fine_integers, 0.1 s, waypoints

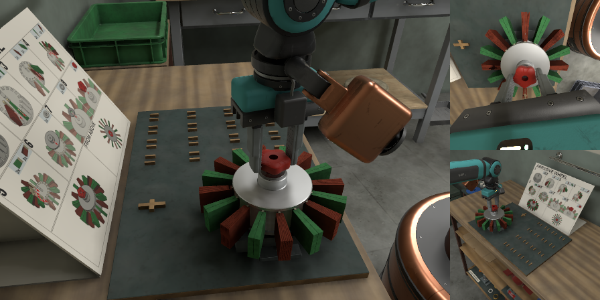R 696 221 131, 0 0 -100, -95 -31 0, 44. Camera 755 647 441, 2 -82 -57, -100 -1 -1
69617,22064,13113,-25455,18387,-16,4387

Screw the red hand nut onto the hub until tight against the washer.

69569,22045,13185,-18202,25610,-24,3406
